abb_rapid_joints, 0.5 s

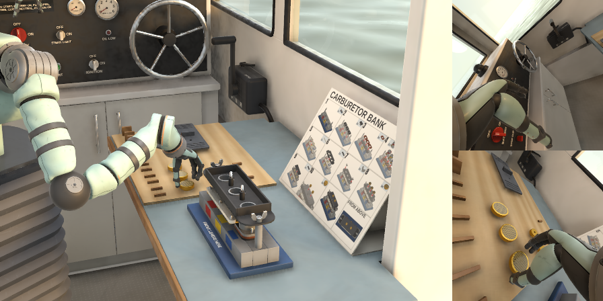R joints -15 36 20 121 66 -85 27, 337 -438 37, -1 0 -100, 100 -4 -1, 54, tips 12 6 105, 18 73 105, 3 73 105. L joints 59 98 -27 112 118 -94 64, 440 370 382, 0 0 -100, -100 0 0, 81, tips 13 10 103, 18 -89 104, 3 -89 105. Torso joints 316. Base. Camera -817 -1516 786, 72 58 -39, 63 -78 0
T_ROB_R: MoveAbsJ [-15.0,36.5,20.1,120.8,66.0,-85.1,27.0], vmax, fine, tool0;
T_ROB_R: g_MoveTo 53.8;
T_ROB_R: Set_thumb [12.4,6.2,104.7];
T_ROB_R: Set_index [17.6,72.6,105.4];
T_ROB_R: Set_middle [3.3,72.7,105.2];
T_ROB_L: MoveAbsJ [58.9,98.4,-27.5,112.4,118.3,-93.8,63.9], vmax, fine, tool0;
T_ROB_L: g_MoveTo 80.6;
T_ROB_L: Set_thumb [12.7,10.3,103.3];
T_ROB_L: Set_index [17.8,-89.0,104.3];
T_ROB_L: Set_middle [3.5,-89.5,105.3];
Set_torso [315.7];
Set_base [0.0,0.0,0.0];

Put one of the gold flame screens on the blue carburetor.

T_ROB_R: MoveAbsJ [-15.3,35.4,19.3,119.8,64.3,-83.4,25.4], vmax, fine, tool0;
T_ROB_R: g_MoveTo 53.2;
T_ROB_R: Set_thumb [12.5,7.1,104.7];
T_ROB_R: Set_index [17.5,71.7,105.4];
T_ROB_R: Set_middle [3.3,71.2,105.2];
